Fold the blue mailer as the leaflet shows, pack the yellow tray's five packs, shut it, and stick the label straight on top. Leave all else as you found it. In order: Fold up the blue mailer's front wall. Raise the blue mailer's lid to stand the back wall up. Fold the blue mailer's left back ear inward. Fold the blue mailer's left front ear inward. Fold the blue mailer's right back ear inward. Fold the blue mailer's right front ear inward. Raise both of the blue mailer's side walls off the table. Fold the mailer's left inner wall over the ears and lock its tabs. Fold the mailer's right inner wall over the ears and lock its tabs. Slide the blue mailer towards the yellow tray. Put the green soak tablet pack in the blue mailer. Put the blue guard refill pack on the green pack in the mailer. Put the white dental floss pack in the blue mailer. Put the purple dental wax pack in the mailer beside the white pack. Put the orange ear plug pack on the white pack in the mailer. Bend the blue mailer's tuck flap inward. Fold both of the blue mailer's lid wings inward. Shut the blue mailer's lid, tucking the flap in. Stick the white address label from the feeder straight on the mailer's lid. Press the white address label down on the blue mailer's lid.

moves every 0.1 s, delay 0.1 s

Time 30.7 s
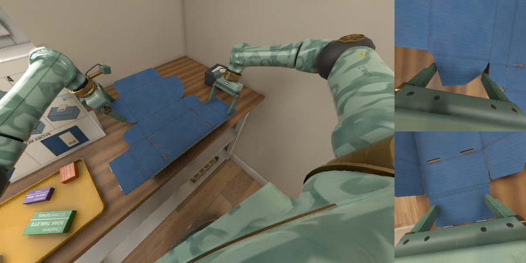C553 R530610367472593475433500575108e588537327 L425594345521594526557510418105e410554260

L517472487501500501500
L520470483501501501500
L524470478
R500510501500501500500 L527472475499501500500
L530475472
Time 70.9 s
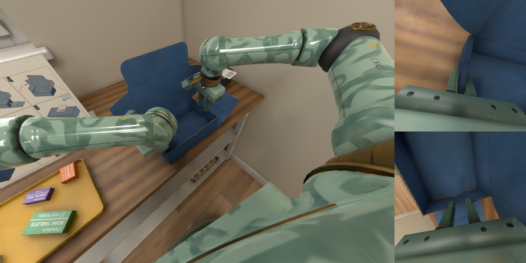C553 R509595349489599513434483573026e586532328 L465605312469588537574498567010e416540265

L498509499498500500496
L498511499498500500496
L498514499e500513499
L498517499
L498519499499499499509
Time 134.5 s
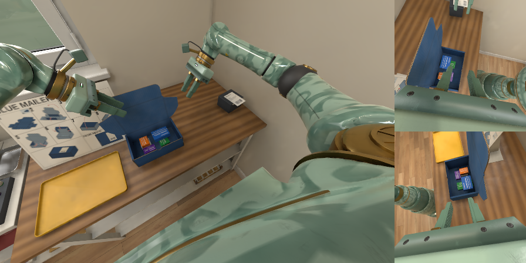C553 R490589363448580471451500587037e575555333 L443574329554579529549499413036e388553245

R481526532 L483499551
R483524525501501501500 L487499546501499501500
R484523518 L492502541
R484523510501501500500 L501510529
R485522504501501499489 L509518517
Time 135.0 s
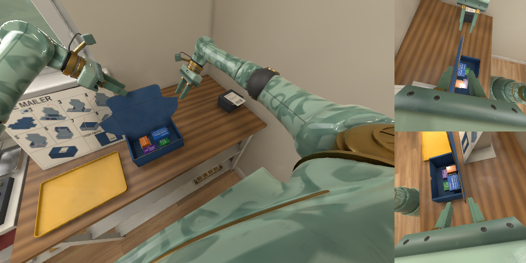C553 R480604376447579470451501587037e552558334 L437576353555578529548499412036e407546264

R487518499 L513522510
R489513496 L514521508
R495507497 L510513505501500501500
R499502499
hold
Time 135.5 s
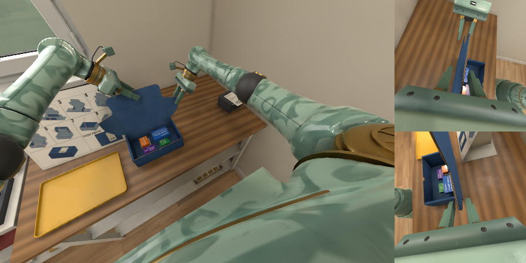C553 R475611376448580470451500587026e544561332 L443585358554579530548500412036e416548269

R500499499500500500474 L499499499501499500464
hold
L501499500500500500500
L501499500
hold
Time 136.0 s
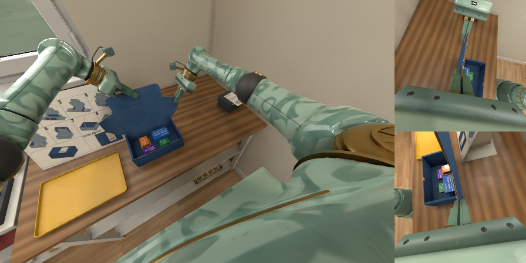C553 R475611376448580470451501587002e544561332 L443585358554579530549500413002e416549268

hold
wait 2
L501500498507500504500
L503500495513500508500
L503501493515500509500
L503502493516500509500e475513479
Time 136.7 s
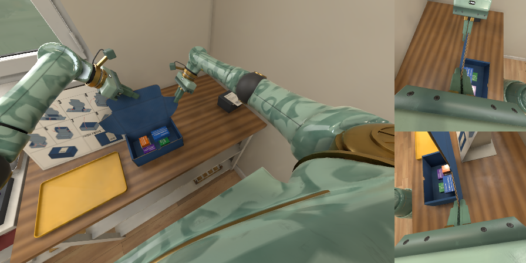C553 R475611376447580471451500587002e544561332 L444585357548578541549515414002e409553264

L504502494516500509500
L504503495516500510500
L503503495516501510500
L503504495516501509500
L503504496516501509500
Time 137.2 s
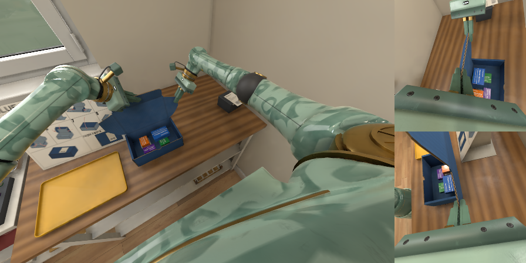C553 R475611376447580471451499587002e544561332 L445586354535569563543548424002e398560253

L503505496516501509500
L503505496515500509500
L503505496515500509500
L503506497516501509500
L503506497516501509500
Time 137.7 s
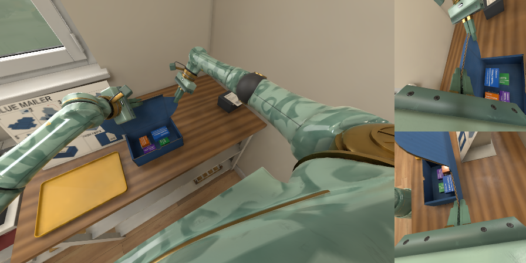C553 R475611376447580471451499587002e544561332 L446588351524552582533575443002e396570245

L502506498515501509500
L502506498515501509500
L502506498516500509500
L502506498516500509500
L502506499515500509500
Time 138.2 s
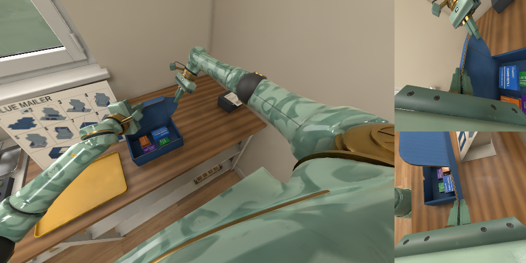C553 R475611376447580471451499587002e544561332 L447591350518528594518593469002e400584237

L502506500516500509500
L502505500516500509500
L501505500516500509500
L501505501516500509500
R500500498 L502504501517500510500
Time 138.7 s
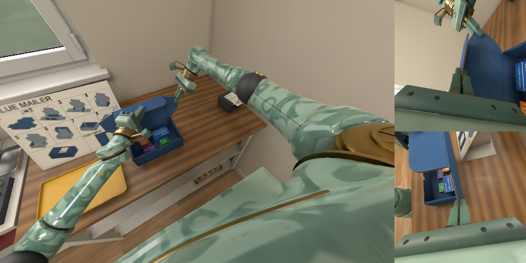C553 R475611376448580471451499587002e544561332 L447594349515501599502600498002e410598228

L502503502517500509500
L501504502516500509500
L500506502516500509500
L500507501516499507500
L501505500510498503500
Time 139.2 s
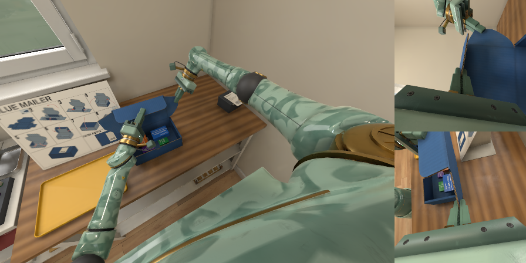C553 R475611376448581472452500588002e545561332 L447598350519475595484595528002e437611224

L501501501502499500500
L501497501494500496500
L501494501488500492500
L502492500486501491500
L502492500486501491500
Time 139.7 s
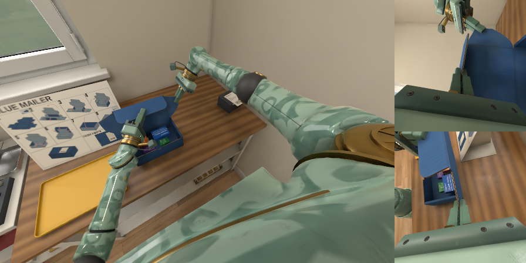C553 R476611376448580471452500588002e544561332 L448597350516482597488597520002e438611224

L500493500486501490500
L499494501485502490500
L499494501485502491500
L499494501485501491500
L499494502485500491500
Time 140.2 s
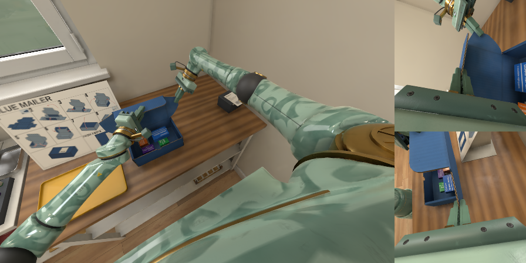C553 R476611376447580471452500587002e544561332 L448594349515508599505599491002e406594230

L499494503485500491500
L499495504485500491500e483469517
L499495504485500491500
L498495504485500491500
L498495503486500492524
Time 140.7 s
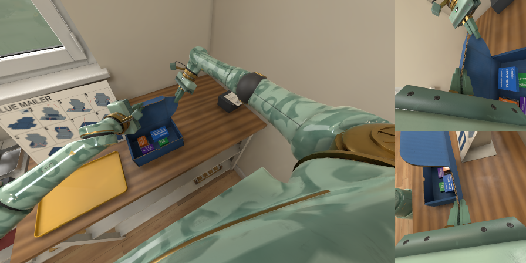C553 R476611376447580471452500588002e544561332 L447590350519534592521590462002e396577239

L499497502491500495500
hold
hold
hold
hold
L495490479500500500503
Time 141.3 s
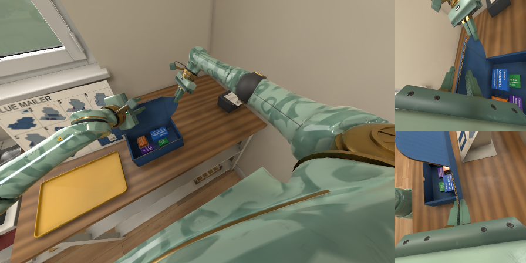C553 R475611376447580470451500587002e544561332 L447589351522542588527584453026e393570242

L489481460499500500505
L479483460494500497500
L470491472487500493500
L462500483481500490500
L456506489476500487500
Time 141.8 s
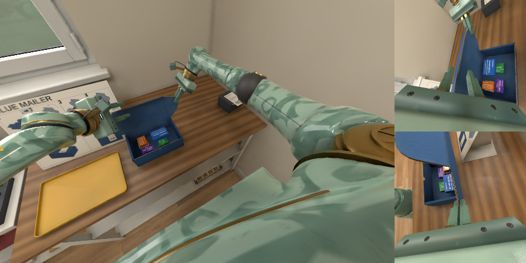C553 R475611376447580470451500587002e544561332 L436584335525552582532575442031e383562231

L454510494475499486500
L455514497475499486503
L458520500474500486500
L462524501475500486500
L468523502478500488500
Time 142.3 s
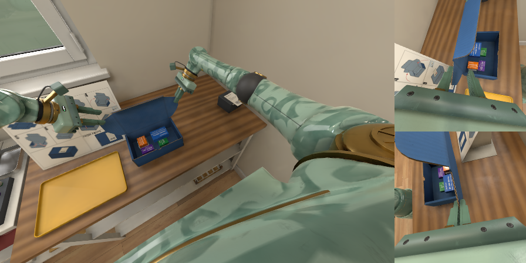C553 R475611376447580470451500587002e544561332 L412592333541576551546531417034e380550231

L471521502481500490500
L477516502484499492500
L488509501491499495500
hold
hold
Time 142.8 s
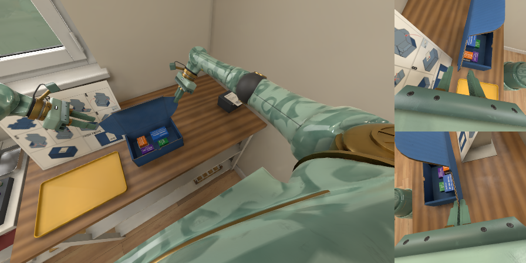C553 R475611376447580470451500587002e544561332 L401601334553579529548500412034e390552247

hold
hold
L505508503
L510516505
L512519507
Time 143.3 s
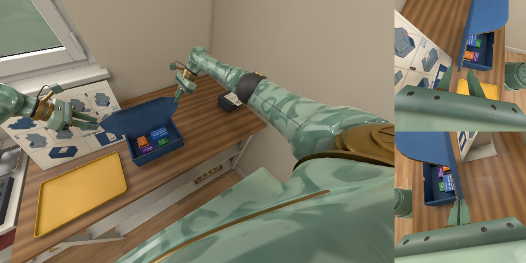C553 R475611376447580470451500587002e544561332 L402604335553580529549500413034e391552248

L511516507
L507510503
L502503501
hold
L500499499499500500466
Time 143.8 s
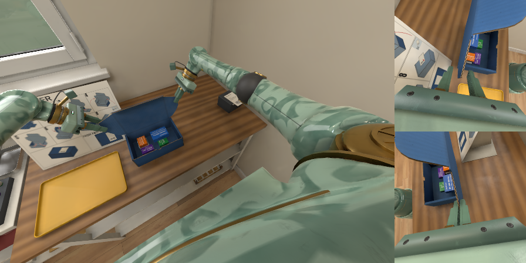C553 R475611376447580470451500587002e544561332 L406610337553580530549500413034e394556251

hold
hold
hold
hold
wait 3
R502500496500511500500 L503500496500489500500
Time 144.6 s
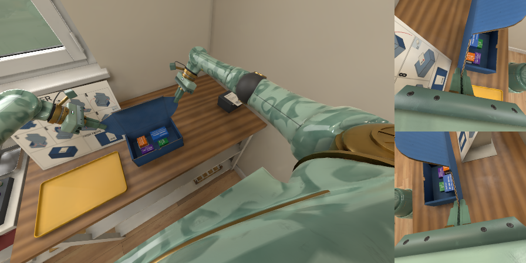C553 R475611376447580470451501587002e544561332 L406610337553580529549500413002e395556251

R504500491500521499500 L506500493500478500500
R505500486500526500500 L510500489500474500500
R503500487500527500500e546504495 L511500490500473500500
R501500487499527500500 L511500491499473499500e484485479
R500500486499527499500 L512500492499473499500
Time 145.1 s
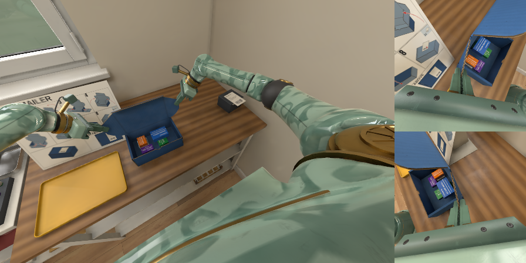C553 R477611371440580495491499600002e566565331 L409609334535580549581501441002e383554236

R499500486500527499500 L513500493499473500500
R498501486500527500500 L514501494500474500500
R497502486501527500500 L515502496501474500500
R496503487501526501500 L515502497501474500500
R495503487502526501500 L515503498502474500500
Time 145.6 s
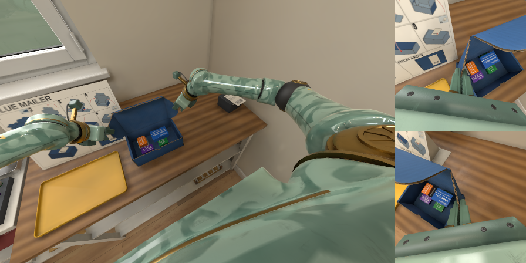C553 R476611364445578528543498590002e576565329 L416609331505578562599502489002e380548233

R494504487502526502500 L515503498503474501500
R494505487504526504500 L515505498506475501500
R495507487506524506500 L515507498509476502500
R496510486509521509500 L514509497512478503500
R498512486512518511500 L513512495515482505500
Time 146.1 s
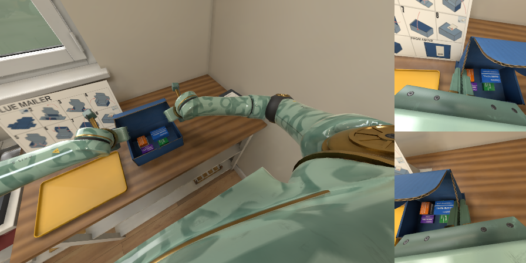C553 R473613356458569559581499559002e569575326 L424611329471569567592502538002e387557241

R501516486516513512500 L512516492519488508500
R504519487520508513500 L510518490522494510500
R507520489522501511500 L506520488522499513500e514531491
R510520492523497508500 L503519488520504515514e511522492
R508514496516497504500 L501514491513504511507
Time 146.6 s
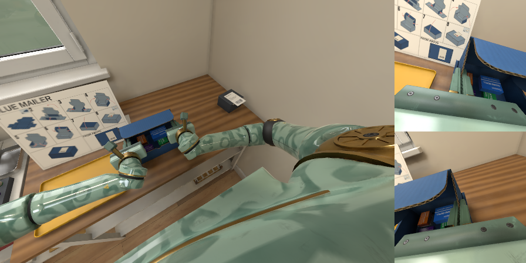C553 R475622349455533583588502547002e569591314 L429620324453532582586498550007e397577242

R503506498507498501500
hold
L500500500500500501506
L500502497
R500500500500501500500 L500505494
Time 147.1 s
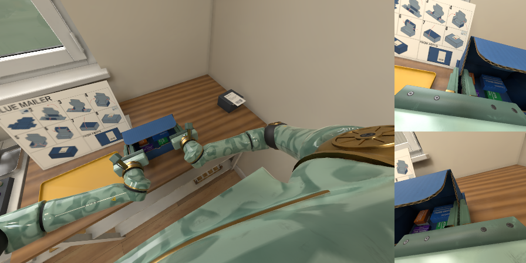C553 R476624348452523585587499550002e572593312 L429623322453522586588500548014e399580240

L504503486
L510499478
L514496475e500509489
L513495475499500500506e500508490
L497491479490501503500e488494490
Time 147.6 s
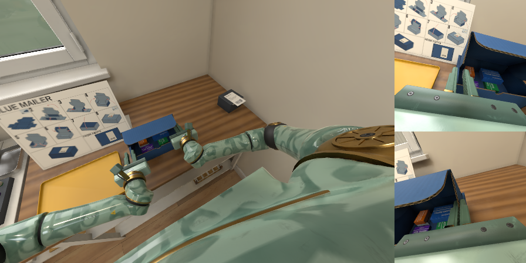C553 R476624349452523585587500549002e572593311 L434623311453523585588501548019e398585234

L478485484480502507507e474474491
L475481495475506507500e472461499
L484480505473509506506e477455507
L491479510473511505500e484453513
L493477512473512505505
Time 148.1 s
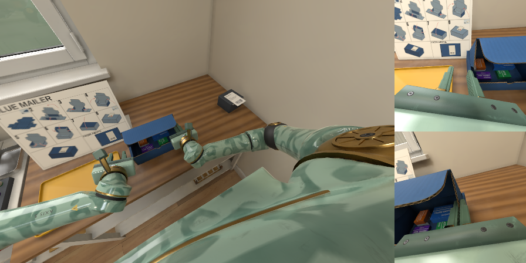C553 R476624349452523585587499549002e572593311 L426615309458550576591527532032e388570233

L493477512473512505500
L493477512472512504506
L495478512473512504500
L499479512473512504512
L507483514476515503500
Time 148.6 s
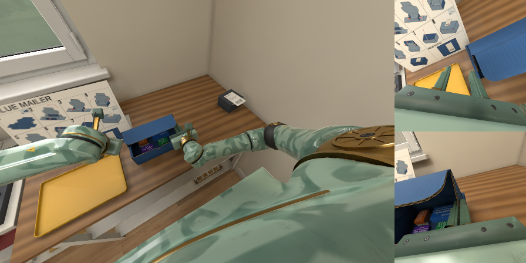C553 R476624349452523585587499549002e572593311 L422603315467579551590543492054e385546241

L516486517480519501515
L525492520483523499500
L532497522485525498515
L536499522485526498500
L537499521485525498515
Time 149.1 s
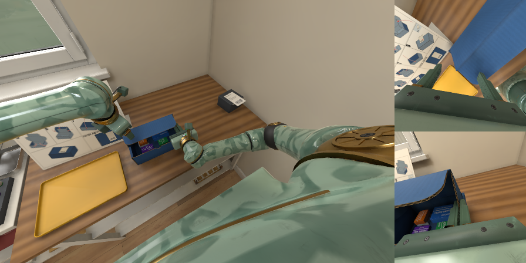C553 R476624348452523585587499549002e572593311 L437598326484595528573531439085e397539257

L537499521486525498500
L535499521487525498500
L523499513491517499500
L509500505
hold
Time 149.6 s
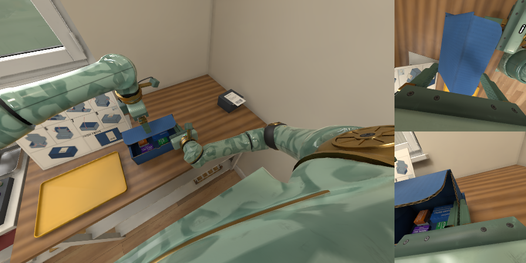C553 R476624348452523585587499549002e571593311 L451598334493599512548514413100e413540268

hold
hold
hold
L499508503499501499504
L498517506497503498503
L498519505
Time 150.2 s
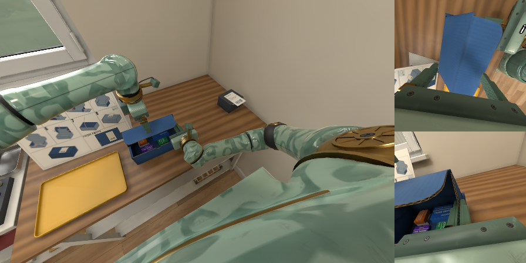C553 R476624349453523585587499549002e572593312 L451600335493599512548513413101e414542268

L498517503500500500493
L499515502501500501500
L499513502502500501482
L499512502504500502500
L499511502505500502486
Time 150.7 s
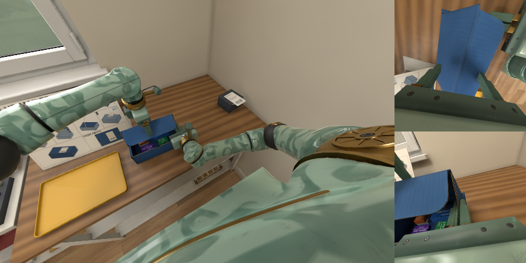C553 R476624349453523585587499549002e571593311 L450608337494599511546512412086e416548269

L499510502505500502500
L498509502505500503483
L498509502503500502500
R500499498499498501514 L497508503
R500499499499498501507 L498506502500500500500
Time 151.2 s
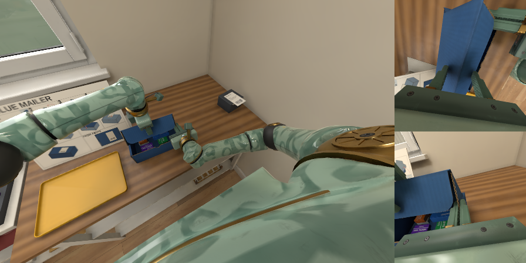C553 R476624349454523586588499548002e571593311 L450613338491598518546520413055e415551268

R500499499499499500500
hold
hold
hold
R500501500500499500506 L499502500
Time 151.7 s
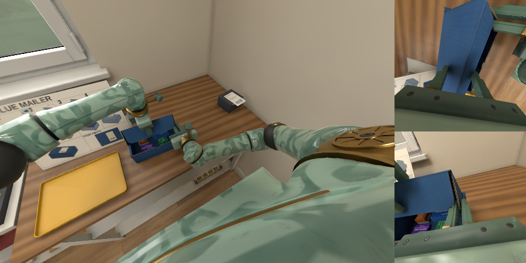C553 R476624349453523585587499549008e571593311 L449614339491598518545520413055e415551268

R502503499
R506505496
R510503487
R513499478e511503493
R514496474e512503492
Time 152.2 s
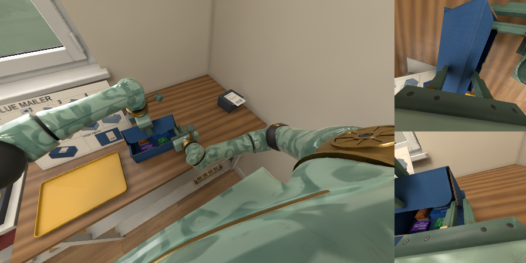C553 R479626346452523585587499549014e574593310 L450615339491598518545520413055e415551268

R516495478499500499506e513502492
R522491497497501490500e518490502
R527488516495500480500e519477514 L499502499
R519485525492495475500e515466525 L500506497504499503500
R508483526489489473500 L501510495509499506500
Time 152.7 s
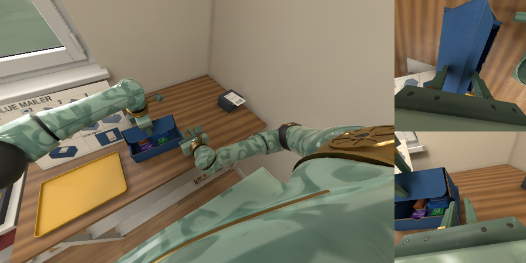C553 R491621342458537583585485550020e584585313 L449615339490598519545521413055e414552268

R501483525487485474500 L502512494511500506500
R499485523486483476500 L502512493511500506497
R496488521486480478500 L502512494511500506508
R493491518486477481500 L503512494511500506490
R489495511487476484500 L503511495509500505500
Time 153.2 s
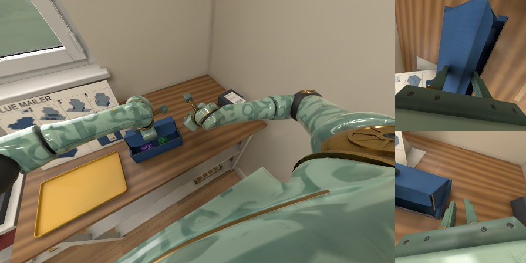C553 R491614354460570560557467576020e585568324 L451620336480591537542542420054e411554265

R485498505488474486500 L503511495507500503508
R481501498489472489500 L502509495504500502500
R479504493490470491500 L501508496
R478507490490470493500 L501507497499500499500
R477508488490470493500 L501507497496500497500
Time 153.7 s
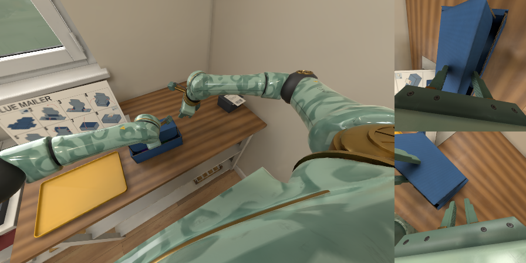C553 R482614357459589522504478597020e576558331 L452625334475584547539554425055e411558264

R477508488491469493500 L501506498494500497500
R479507488492471494500 L501505498494500497500
R487503492495482497500 L501504499
R496501497498494499500
L500500500499500499500
